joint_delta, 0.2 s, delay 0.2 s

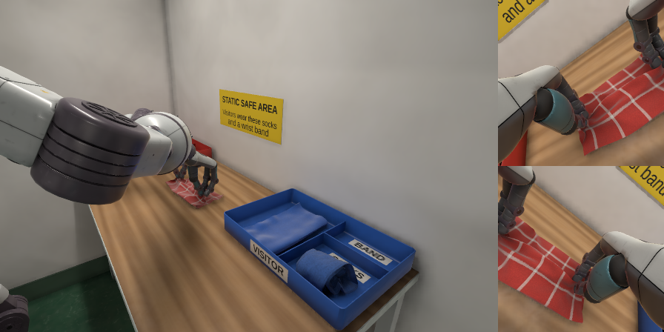R joints 62 38 -83 98 29 -60 65, 684 -85 43, -1 0 -100, 99 13 -1, 0, tips 22 49 153, 32 64 154, 7 62 155. L joints 30 23 -35 100 12 -74 34, 677 104 44, -1 0 -100, -100 6 1, 0, tips 20 -51 153, 29 -62 155, 5 -62 155. Torso joints 570. Base. Camera 294 -886 477, 56 75 -36, 80 -59 1

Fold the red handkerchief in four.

R495493500485494509499500t503530487i497483492m500489494 L500498499488497512499501t506468486i500521490m502511494 B500500500
